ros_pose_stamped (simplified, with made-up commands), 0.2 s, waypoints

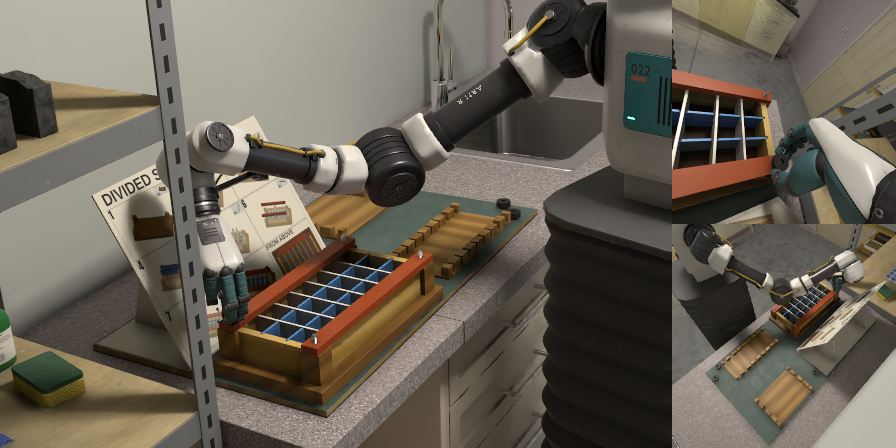R 522 -393 110, -1 0 -100, 37 93 0, 19, tips 16 28 124, 24 62 125, 7 62 125, -10 40 61, -21 39 56. Base. Camera 1320 733 815, -61 -69 -39, -73 68 -6
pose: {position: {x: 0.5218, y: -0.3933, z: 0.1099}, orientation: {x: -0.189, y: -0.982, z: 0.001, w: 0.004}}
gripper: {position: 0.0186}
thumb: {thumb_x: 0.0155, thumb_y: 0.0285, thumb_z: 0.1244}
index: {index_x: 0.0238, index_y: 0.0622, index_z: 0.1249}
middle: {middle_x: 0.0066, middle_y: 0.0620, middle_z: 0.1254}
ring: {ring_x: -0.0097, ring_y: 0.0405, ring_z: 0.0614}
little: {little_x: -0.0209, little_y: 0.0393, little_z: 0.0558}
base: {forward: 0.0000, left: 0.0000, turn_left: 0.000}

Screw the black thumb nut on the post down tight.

pose: {position: {x: 0.5212, y: -0.3928, z: 0.1080}, orientation: {x: -0.328, y: -0.945, z: 0.000, w: 0.004}}
gripper: {position: 0.0033}
thumb: {thumb_x: 0.0165, thumb_y: 0.0475, thumb_z: 0.1194}
index: {index_x: 0.0225, index_y: 0.0541, index_z: 0.1224}
middle: {middle_x: 0.0063, middle_y: 0.0534, middle_z: 0.1219}
ring: {ring_x: -0.0097, ring_y: 0.0405, ring_z: 0.0584}
little: {little_x: -0.0210, little_y: 0.0403, little_z: 0.0538}
